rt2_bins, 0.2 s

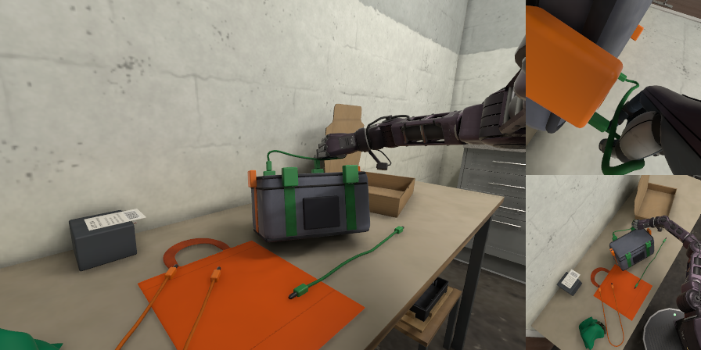R 161 -763 192, 41 -81 -43, 90 43 6, 4, tips 12 31 104, 13 59 106, 5 36 61, -8 34 54, -18 33 49. Base. Camera 282 22 314, 7 -97 -22, -100 -8 1

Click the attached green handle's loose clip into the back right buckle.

0 128 132 132 132 129 128 253 128 128 128 128 128 128 128 128 128 128 128 128 128 128 128 128 128 128
